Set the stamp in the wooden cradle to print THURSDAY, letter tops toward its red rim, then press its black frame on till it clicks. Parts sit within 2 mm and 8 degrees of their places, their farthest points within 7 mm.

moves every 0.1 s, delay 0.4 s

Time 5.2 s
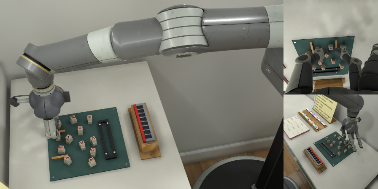C546 R427737439500600504488496599020t500477676i530625657m500521678r470625657e515627416

hold
hold
Rt500504500m500496500
Rt500505500m500495500
Rt500505500m500495500
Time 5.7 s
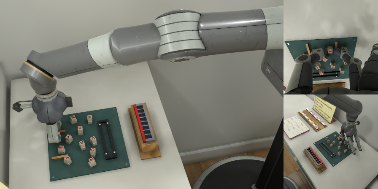C546 R427742440500600504487496599020t500477676i530625657m500521678r470625657e514630417

Rt500502499m500497499
Rt500505498i500496503m500492497r500496503
Rt500509496i500493506m500486494r500493506
R500499500t500511496i500493506m500483493r500493506
R500492500i500492506r500492506
R501483500500501500500i500492506r500492506
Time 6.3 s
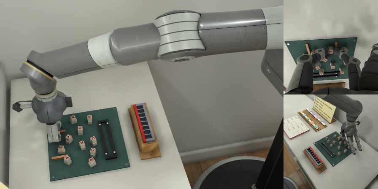C546 R427742440500600504487496599011t500481675i530624658m500516678r470624658e514630417

R505471501500503500500i500492506r500492506
R512464504500507500500i500492505r500492505
R527472510500517500500i500492505r500492505
R542485515500527500500i500492505r500492505
R549493517500532500500i500492505r500492505e517473478
